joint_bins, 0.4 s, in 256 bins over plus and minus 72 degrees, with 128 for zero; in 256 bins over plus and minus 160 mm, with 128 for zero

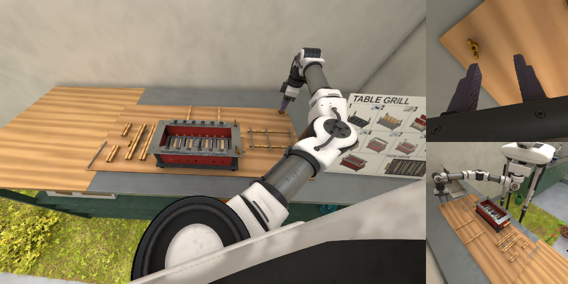R joints 74 95 -87 51 -87 94 -73, 691 -513 82, 3 -1 -100, -76 65 -3, 41. Torso joints 612. Base. Head -16 53. Camera 241 -21 536, 58 -17 -80, -28 -96 0

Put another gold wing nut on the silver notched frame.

113 127 126 97 126 127 103 94 128 128 128 128 128 128
